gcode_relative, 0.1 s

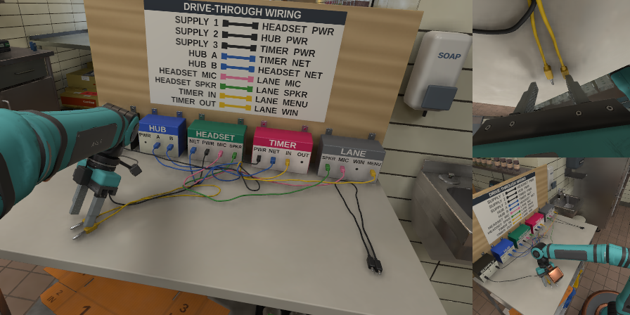R 570 32 28, -36 36 -86, -72 -70 1, 55. Base. Camera -28 -227 490, 88 -14 -46, -12 -99 6

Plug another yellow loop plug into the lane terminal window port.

G91 G1 X1.1 Y-1.0 Z6.1 A0.0 B0.0 C0.0 S55.6
